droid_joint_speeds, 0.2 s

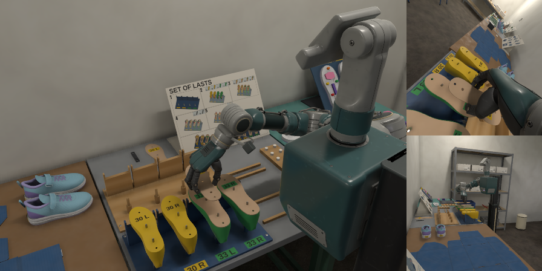R joints 61 24 -67 118 67 -74 1, 400 115 169, 5 0 -100, 13 99 0, 44, tips 15 16 124, 23 75 125, 6 75 125, -10 42 56, -22 42 51. Torso joints 714. Base. Camera -307 582 880, 71 -46 -53, -56 -83 -3

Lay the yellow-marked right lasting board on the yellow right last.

[0.12, -0.63, -0.31, -0.22, -0.40, 0.00, 0.42, 0.70, 0.000, 0.000, 0.000, 0.000, 0.000, 0.000, 0.000, 0.000, 0.000, 0.000, 0.000, 0.000, 0.000, 0.000, 0.000, 0.001, 0.000, 0.000, 0.00]
